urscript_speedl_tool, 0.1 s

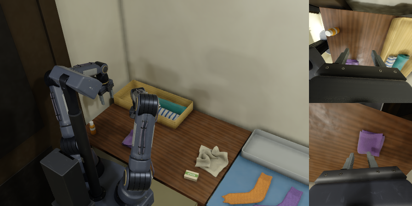R -135 1223 1325, 0 100 0, -96 0 28, 39. L -349 1189 1537, 4 100 -3, 57 0 82, 70. Base. Camera 1376, -3 63 78, 100 5 0

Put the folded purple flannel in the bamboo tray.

speedl(in_tool([0.043, -0.125, -0.035, -0.04, -0.02, -0.49]), a=5) # right
rq_move(164) # right
speedl(in_tool([0.000, 0.000, 0.000, 0.00, 0.00, 0.00]), a=5) # left
rq_move(94) # left
set_base([0.000, 0.000, 0.00])
